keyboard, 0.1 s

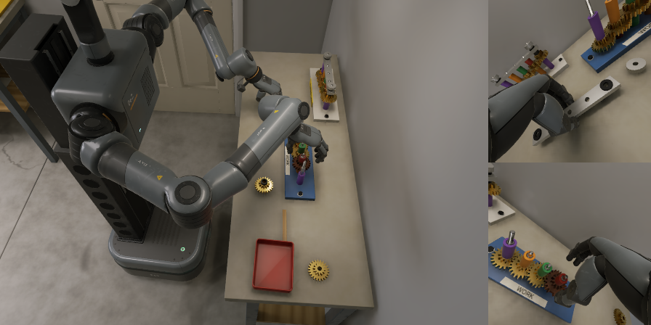R 187 854 637, 0 100 0, 100 0 -6, 66, tips 17 5 124, 27 88 125, 6 88 125, -16 88 121. L 96 954 924, 0 100 0, -100 0 5, 20, tips 17 -27 123, 25 -64 125, 6 -64 125, -14 -64 121. Base. Camera 981, 0 82 57, 100 0 0

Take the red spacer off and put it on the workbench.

R> f7 x4 thumb 0 3 0 index 0 -3 0 middle 0 -3 0 ring 0 -3 0 L> x15
